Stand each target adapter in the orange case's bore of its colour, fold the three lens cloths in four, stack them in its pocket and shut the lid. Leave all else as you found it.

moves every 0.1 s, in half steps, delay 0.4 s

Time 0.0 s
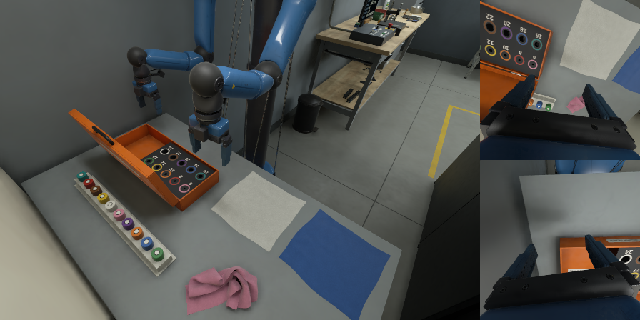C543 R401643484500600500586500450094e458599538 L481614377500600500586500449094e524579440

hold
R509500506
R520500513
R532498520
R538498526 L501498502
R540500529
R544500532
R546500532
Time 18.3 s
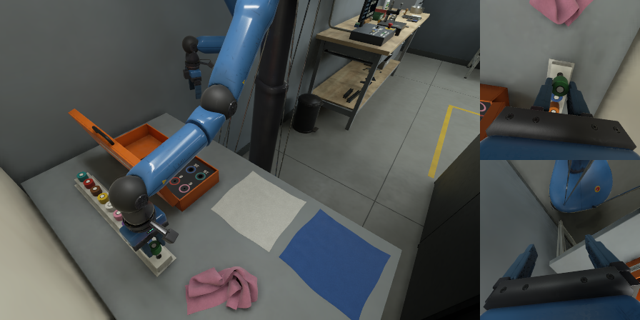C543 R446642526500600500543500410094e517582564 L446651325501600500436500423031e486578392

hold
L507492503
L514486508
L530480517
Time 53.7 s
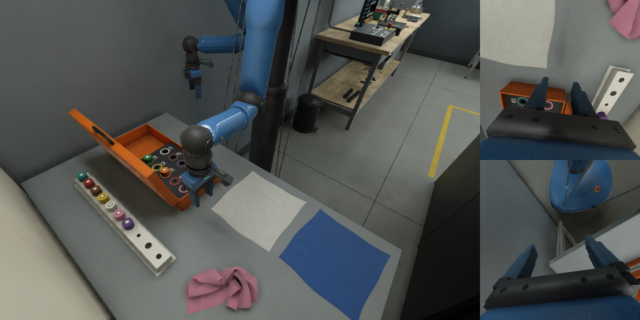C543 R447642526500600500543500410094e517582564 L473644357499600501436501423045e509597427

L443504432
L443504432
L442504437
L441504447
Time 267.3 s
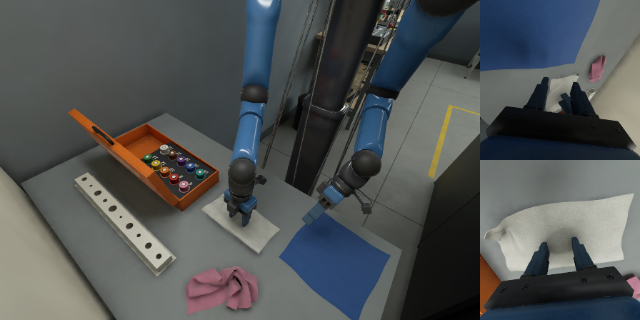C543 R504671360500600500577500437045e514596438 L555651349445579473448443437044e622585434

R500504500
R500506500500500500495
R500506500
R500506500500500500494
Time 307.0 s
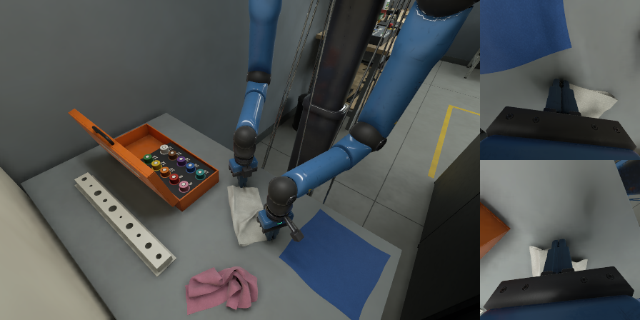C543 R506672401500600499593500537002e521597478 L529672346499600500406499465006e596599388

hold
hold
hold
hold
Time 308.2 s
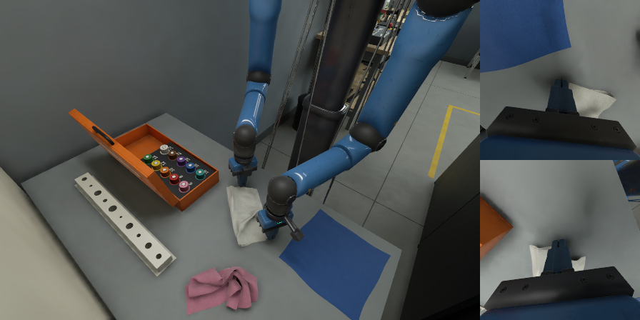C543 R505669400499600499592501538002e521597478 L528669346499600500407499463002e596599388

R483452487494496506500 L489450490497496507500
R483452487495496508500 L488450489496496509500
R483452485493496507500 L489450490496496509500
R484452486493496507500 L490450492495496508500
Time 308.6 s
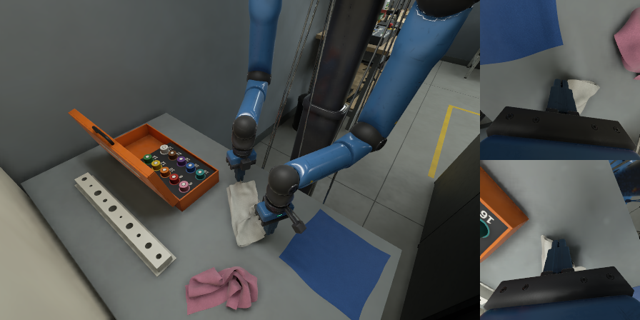C543 R502658398495600497591506540002e521597478 L526658345495600497409494460002e596599388

R485452488493496507500 L496448493495496508500
R492452491493496507500 L500450496496496509500
R500450496493496507500 L507452500496496509500
R507450500493496507500 L515452505495496508500
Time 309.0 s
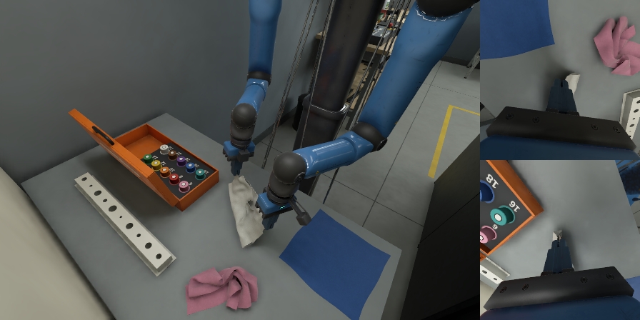C543 R498646394489599491589514543002e521597477 L523645342488599494411486457002e597599388

R511450503493494507500 L519452507495496508500
R513450506492494505500 L519452507495496508500
R513450506492496505500 L519452507495496508500
R512450504492496505500 L517452508495498508500
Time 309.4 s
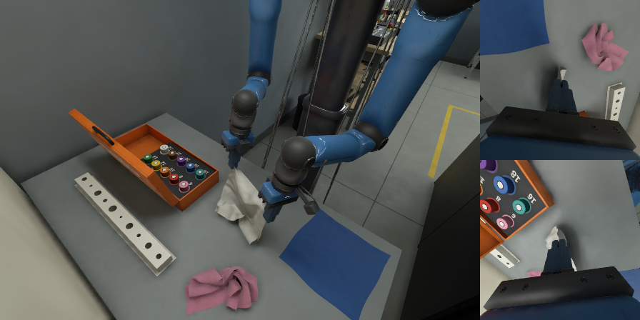C543 R497636393485598486587520544002e521597479 L524636342482598491413480455002e599599390

R514452503492494505500 L517454508495498508500
R514452503490494506500 L519454507497496507500
R512456504493496507500 L519458507497496507500
R509462504494496506500 L516464507497498507500
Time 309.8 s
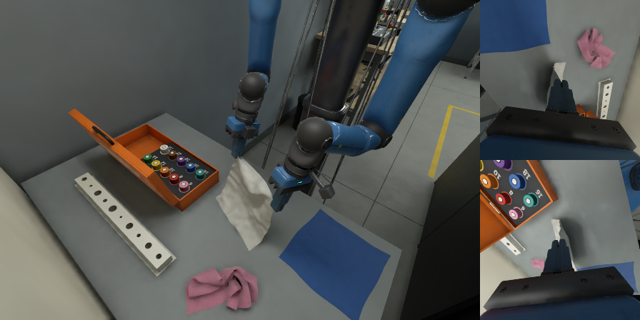C543 R500625394481596479585527546002e520596482 L528625343476596487416473454002e603599393

R508472502495498503500 L509474504498498504500
R506484501 L504484502499498503500
R500494500498500501500
hold
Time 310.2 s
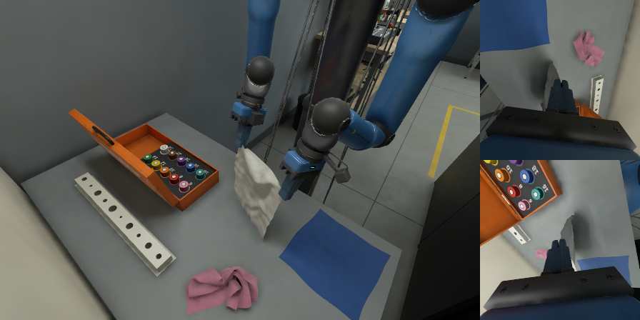C543 R503615395478593472581534547002e518596483 L532615345471594483418467453002e606599395

L500500500
hold
hold
hold
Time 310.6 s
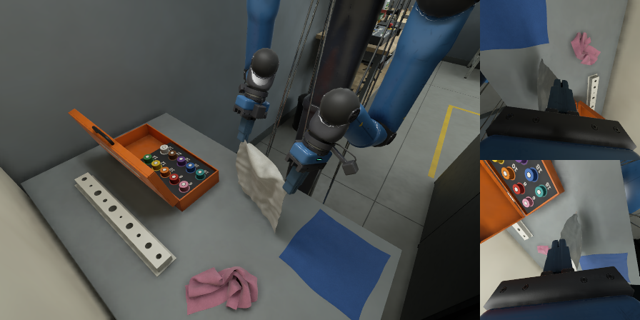C543 R503612395477592470581536547002e517596483 L533612346470594483419465452002e606599395

hold
hold
hold
hold
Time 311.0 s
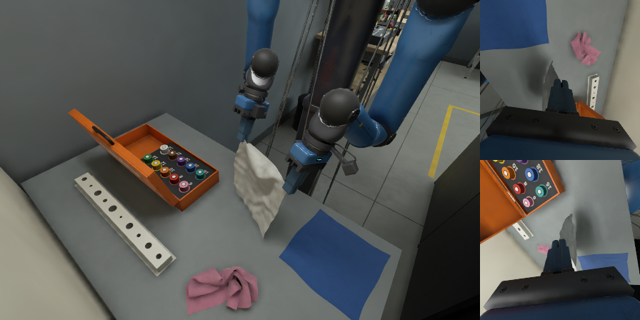C543 R503612395477592470580536547002e517596483 L533612346470594483419465452002e606599395

hold
hold
hold
hold
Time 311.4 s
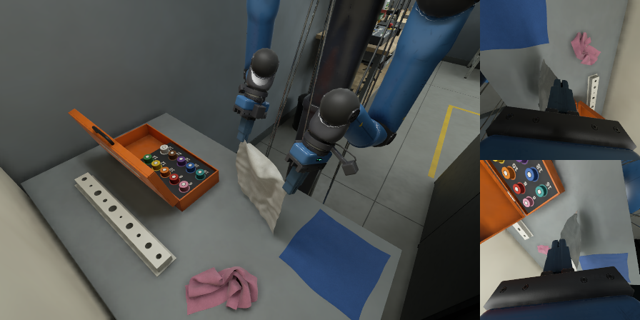C543 R503612395477592470581536547002e517596484 L533612346470594483419465452002e606599395

hold
hold
hold
hold
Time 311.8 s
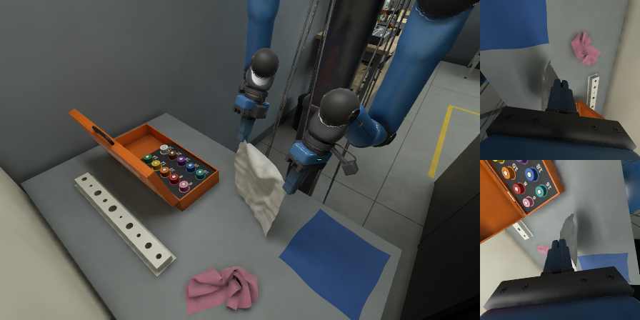C543 R503612395477592470581536547002e517596484 L533612346470594483419465452002e606599395

hold
hold
hold
hold
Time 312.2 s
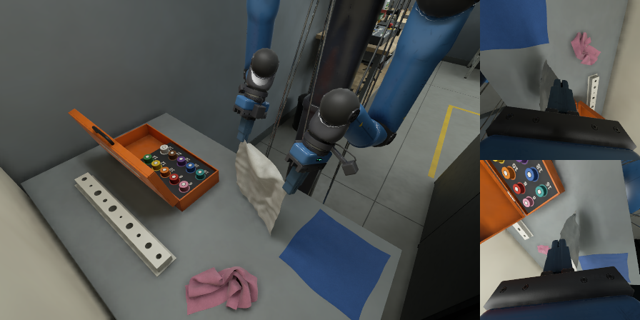C543 R503612395477592470581536547002e517596483 L533612346470594483419465452002e606599395

hold
R502502499502500499500 L502504499
R503508498 L503508498
R506516494503500498500 L506516494501500497500
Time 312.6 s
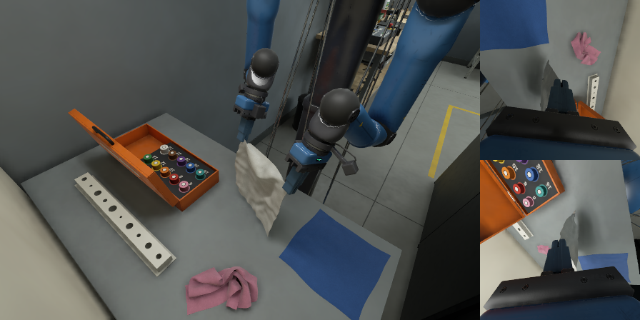C543 R503612395477592470581536547002e517596483 L533612346470594483419465452002e606599395

R506522491505500497500 L505524492
R498526489505502497500 L498526489501500497500
R491528489506502498500 L490526488502502496500
R483526487 L482526486502502496500
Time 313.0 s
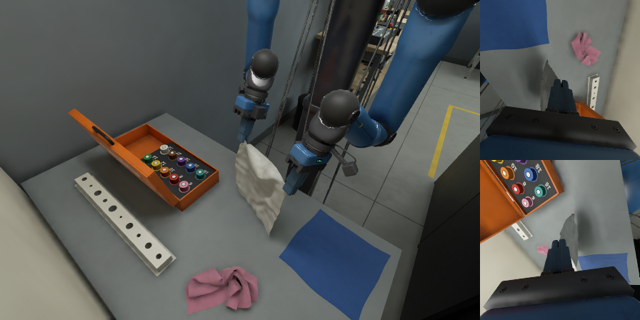C543 R504613395477593471581535548002e517596483 L533613345470594483419466452002e607598396

R477526486503500498500 L477526486501500497500
R475526487505502497500 L477524486501500497500
R475524487 L477524486502500496500
R477524486504500500500 L477524486
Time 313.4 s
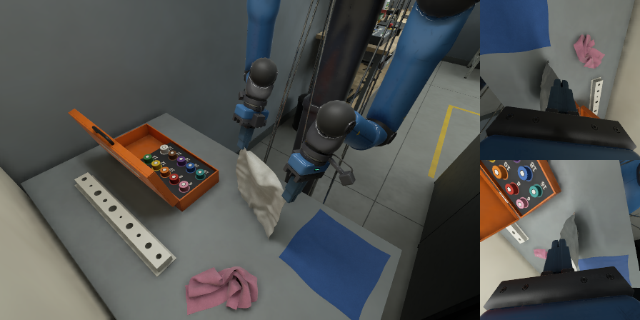C543 R503619393479594475582531548002e518597480 L532619343473595484418469452002e605599394

R477524486504500500500 L477524486501500497500
R477524486504500500500 L477524486502500496500
R477526486503502498500 L477526486
R475526487505502497500 L477526486501500497500
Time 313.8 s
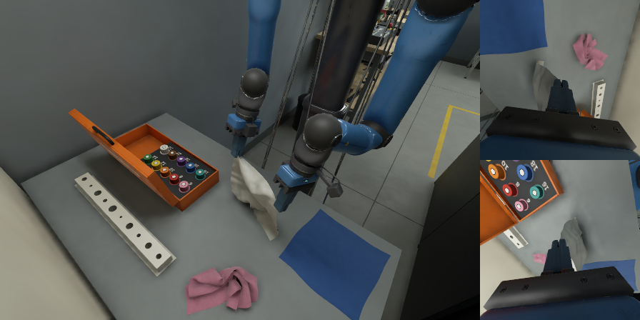C543 R498625390480596478583528549002e520597476 L527625339475596486417471452002e601599391

R475524487 L477524486502500496500
R477524486504500500500 L476524484
R478524488504500500500 L477524486501500497500
R477524486503500498500 L477524486501500497500
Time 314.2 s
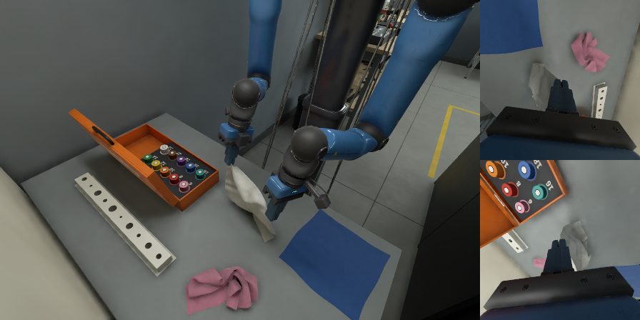C543 R492632386482597482584525549002e520598471 L521632336478597487416475452002e596599388

R477524486 L475524487
R477524486502500499500 L475524487502500499500
R475524487504500500500 L477524486502500496500
R475524487504502500500 L477524486
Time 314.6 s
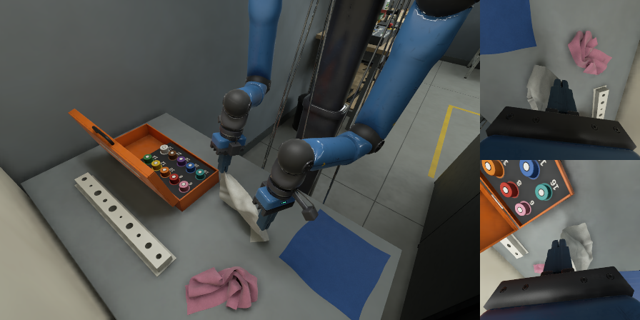C543 R487636383483597485584523550002e519599466 L516637333480597488416477451002e591598384

R476524484 L477524486501500497500
R477524486503500498500 L477524486
R475524487503500498500 L478524488502500499500
R479522489 L479522489502498499500
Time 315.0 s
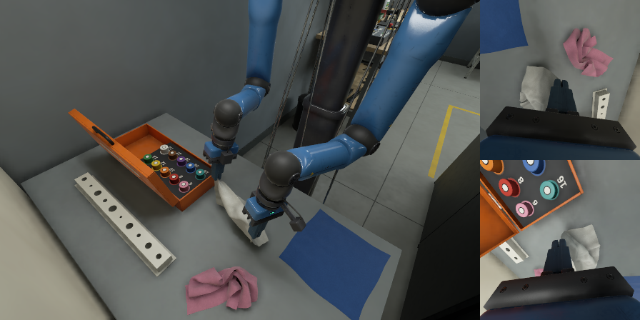C543 R482642380484598488584520550002e518599461 L511642330482598489415479451002e586597381

R484518489502500499500 L481518488502498499500
R489512493 L489512493501500497500
R492506495 L492506495
hold
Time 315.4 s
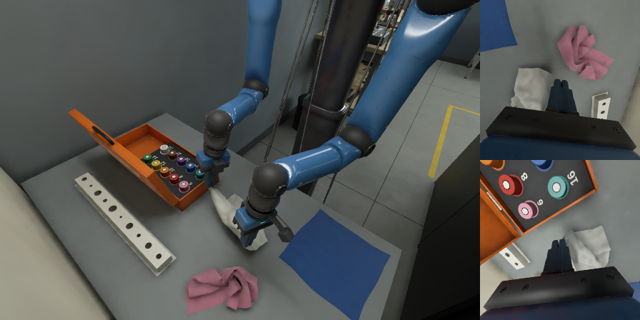C543 R476648377485598490585518550002e516599456 L506648327484598490415481451002e581596377

R500500500
R501500502
hold
hold
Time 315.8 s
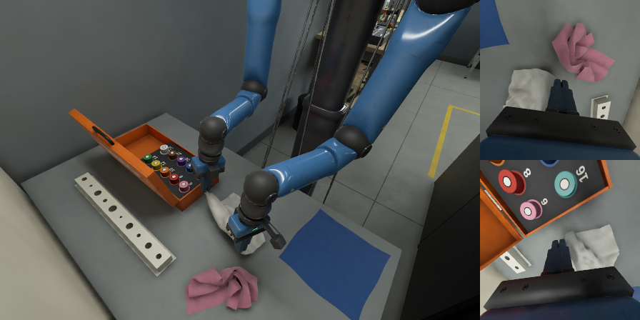C543 R474650376485598491585517550002e515599454 L503650326485598491415483451002e578595376

R500500500502500499500
hold
hold
R504494502 L504494502
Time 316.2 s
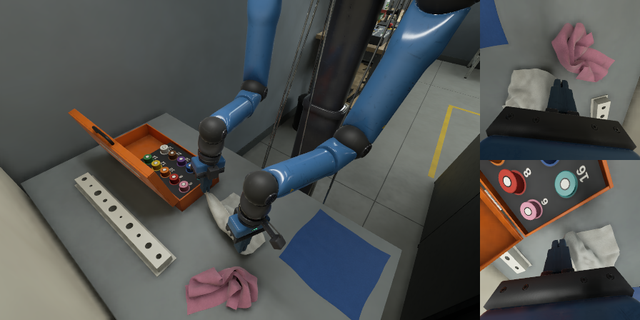C543 R474650376485598491585517550002e515599454 L503650326485598491415482451002e578595376

R508486505498500501500 L508488505501500502500
R514476510497500502500 L514476510499500503500
R520466513497500502500 L520466513
R525458517497500502500 L525458517498500504500
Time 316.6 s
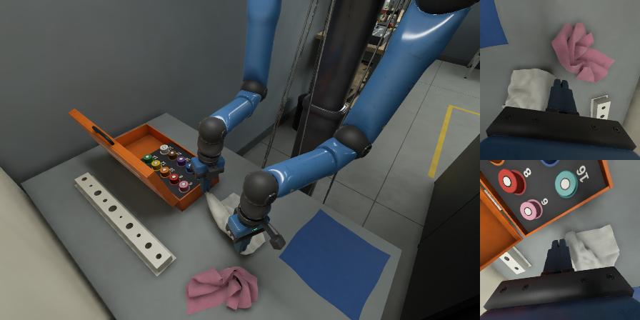C543 R474650376486599491585517550002e515599454 L503650326485598491415482450002e579595376

R529454520495500503500 L529454520498500504500
R529450520495500503500 L529450520498500504500
R529450520495500503500 L529450520498500504500
R529454520495498503500 L531454519499500506500
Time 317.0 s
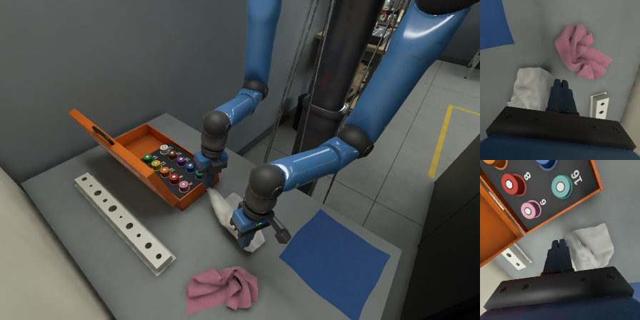C543 R478643379484598489585520550002e517599458 L508643328483598490415480451002e583596379

R532456520494498502500 L532456520499500506500
R535458523492498503500 L534458524498500504500
R537460524492498503500 L535460525496500505500
R535460525492498503500 L535460525497500507500
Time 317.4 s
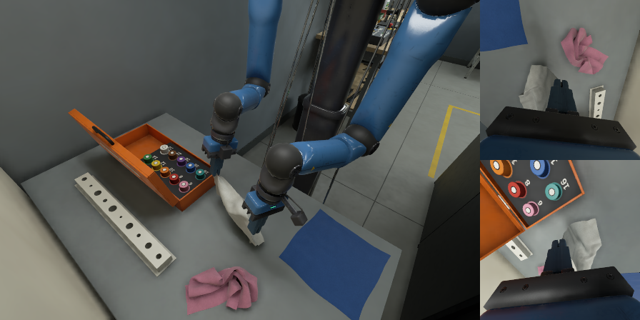C543 R484633382482597485584524549002e519599465 L513633332479597488416476451002e590598383

R535460525492498503500 L537460524497500507500
R537462524492498503500 L537460524496500505500
R537462524492498503500 L535462525496500505500
R533464522492498503500 L533466522498500504500
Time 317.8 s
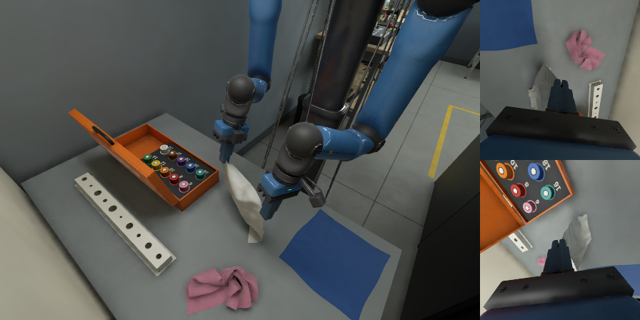C543 R492624387480596479583528549002e520598473 L521624337475596486417471452002e597599388

R528470518495500503500 L528470518498500504500
R519480512497500502500 L517478513
R511488507 L511488507499500503500
L504496502
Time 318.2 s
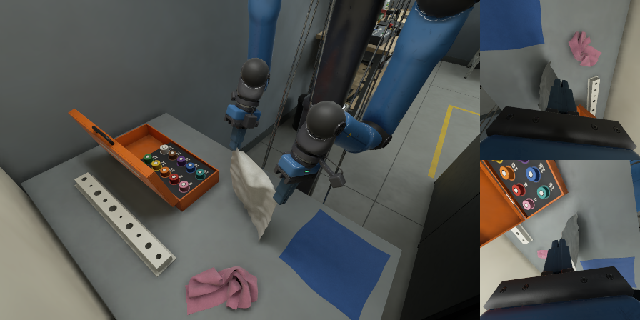C543 R500615393478594472581533548002e519596481 L529615343471594483419467453002e604599393

hold
R500500500 L500500500
hold
hold
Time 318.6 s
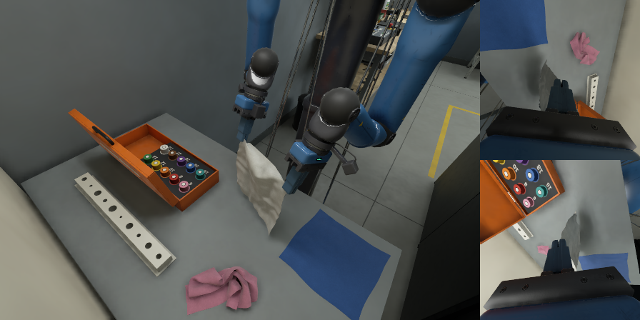C543 R503611396477593470581535547002e517596483 L533611345469593482419464453002e606599395

hold
hold
B497500500
B487500500
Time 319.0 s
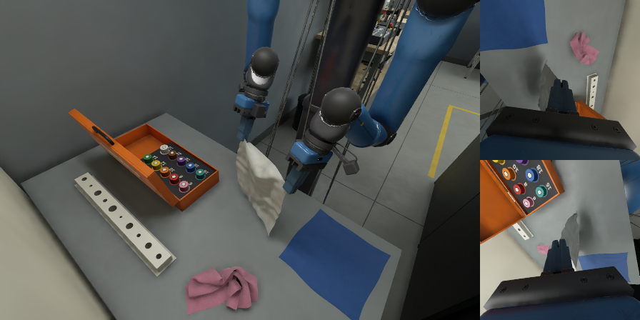C543 R503611396477593470581535547002e517596483 L533611345469593482419464453002e606599395

R501498502498500501500 B471500500
B457500500
B450500500
B452500500
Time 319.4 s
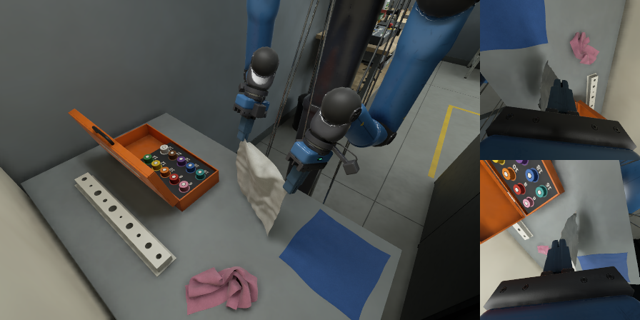C543 R504611396477593471581535547002e519596484 L533611346469593482419464453002e608599397

R506498506 B463500500
B479500500
hold
hold
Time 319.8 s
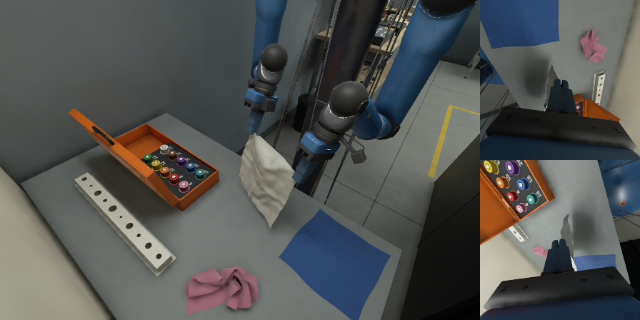C543 R516611411477592470581536547002e531596500 L545611361469593482419464453002e621599412

hold
hold
hold
hold
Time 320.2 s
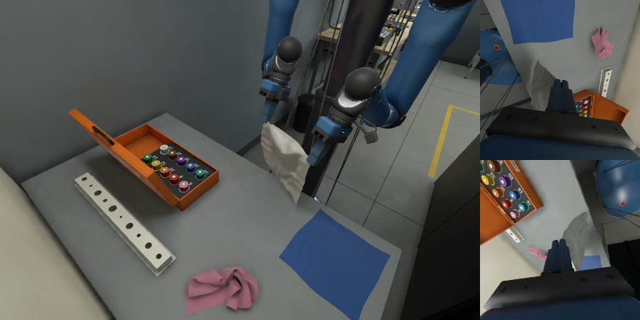C543 R522611418476592469580537547002e535596505 L552611368468593482420463453002e624599417

hold
hold
hold
hold
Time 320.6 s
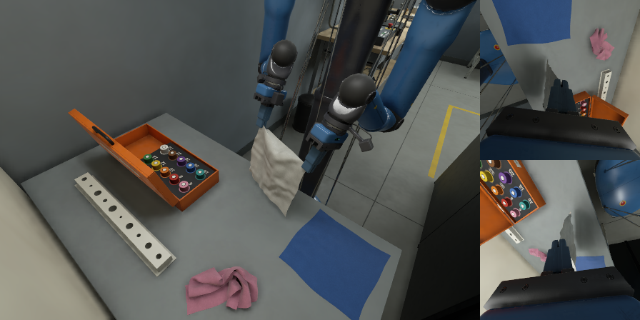C543 R521611417476592470581536547002e534596504 L550611367469593482419464453002e624599416

B500500500
hold
hold
hold
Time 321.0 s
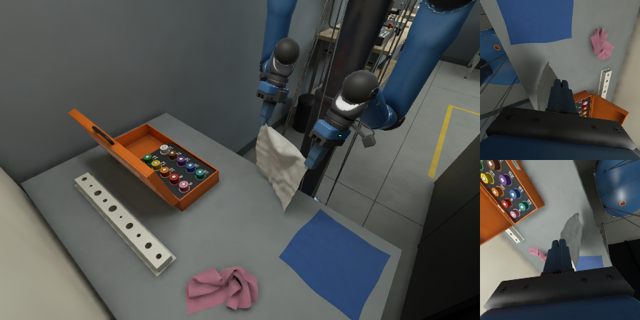C543 R521611417477592470581536547002e535596504 L550611367469593482419464453002e624599416

hold
hold
hold
hold
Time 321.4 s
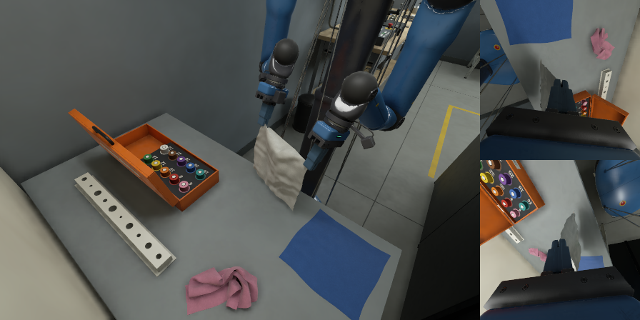C543 R521611417476592470581536547002e535596505 L551611367469593482419464453002e624599417

hold
hold
hold
hold
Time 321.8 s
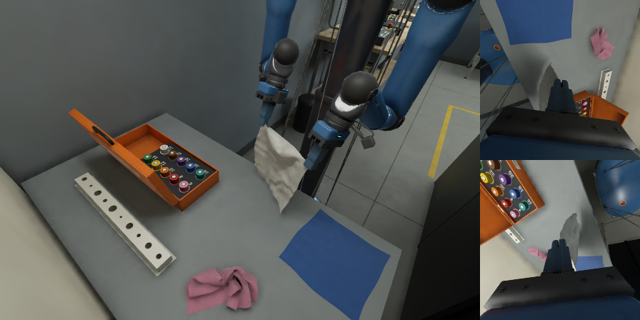C543 R521611417477592470581536547002e535596504 L550611366469593482419464453002e624599417

hold
hold
hold
hold
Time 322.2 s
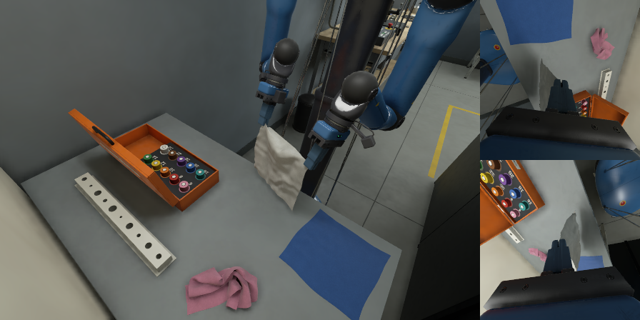C543 R521611417476592470581536547002e535596505 L551611367469593482419464453002e624599417

hold
hold
hold
hold
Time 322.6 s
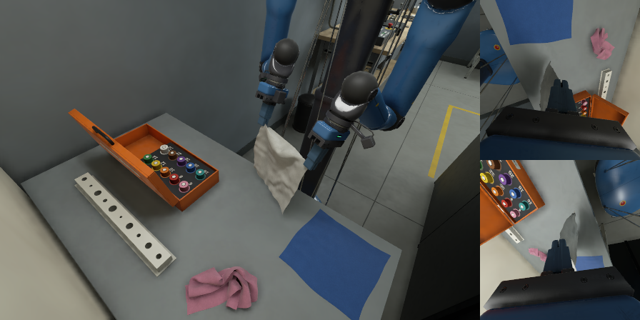C543 R521611417477592470581536547002e535596504 L550611367469593482419464453002e624599417

hold
hold
hold
hold
